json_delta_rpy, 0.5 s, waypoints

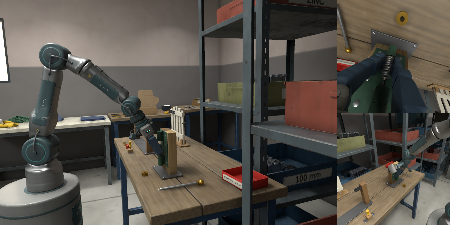R 545 -9 105, 45 8 -89, -19 98 -1, 22. Camera 469 -1078 415, 12 99 -12, 99 -13 -3

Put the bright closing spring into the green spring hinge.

{"arm": {"position": {"x": -0.1, "y": 1.2, "z": -1.5}, "grip": 0.47}}
